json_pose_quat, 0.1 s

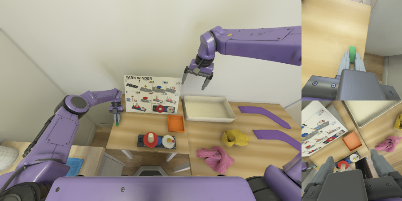R 520 -225 363, 0 0 -100, -42 -91 0, 94. L 480 255 20, -62 2 -78, 3 100 0, 15. Base. Head 0 52. Camera 125 0 728, 62 0 -79, 0 -100 0
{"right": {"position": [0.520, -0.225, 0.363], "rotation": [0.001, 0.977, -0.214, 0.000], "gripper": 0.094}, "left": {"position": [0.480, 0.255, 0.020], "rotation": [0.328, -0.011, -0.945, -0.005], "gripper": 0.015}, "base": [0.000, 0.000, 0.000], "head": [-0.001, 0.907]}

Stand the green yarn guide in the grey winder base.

{"left": {"position": [0.477, 0.256, 0.032], "rotation": [0.299, -0.042, -0.953, -0.012], "gripper": 0.000}}
